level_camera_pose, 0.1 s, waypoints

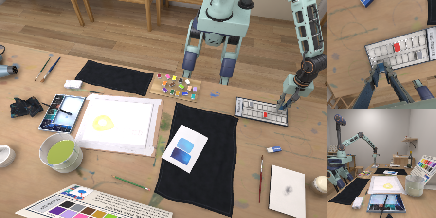R 550 886 589, 1 100 0, -97 1 26, 18. Base. Camera 936, -1 84 55, 100 2 0
R638722397501600500403501526018 B500500500

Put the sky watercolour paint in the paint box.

R637724397501600500403501526009
